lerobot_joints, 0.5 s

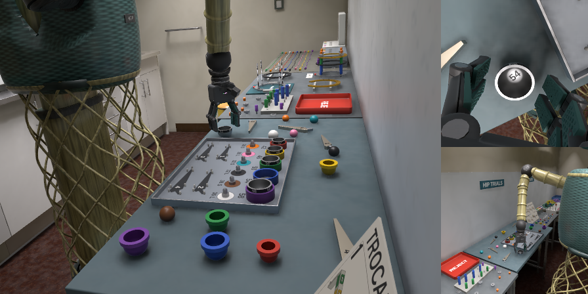R joints 110 -1 33 120 -102 -31 163, 490 39 47, 0 0 -100, -71 -71 0, 74. Torso joints 819. Base. Camera 919 -1125 431, -34 87 -35, 94 33 -9
{"j1.pos": 109.8, "j2.pos": -1.4, "j3.pos": 32.7, "j4.pos": 120.3, "j5.pos": -102.0, "j6.pos": -30.9, "j7.pos": 162.6, "grip.pos": 66, "t1.pos": 819.4, "forward.pos": 0.0, "left.pos": 0.0, "turn_left.pos": 0.0}

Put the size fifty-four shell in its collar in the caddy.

{"j1.pos": 109.3, "j2.pos": -1.5, "j3.pos": 32.6, "j4.pos": 120.0, "j5.pos": -102.7, "j6.pos": -30.9, "j7.pos": 163.0, "grip.pos": 30, "t1.pos": 819.4, "forward.pos": 0.2, "left.pos": 0.0, "turn_left.pos": 0.0}
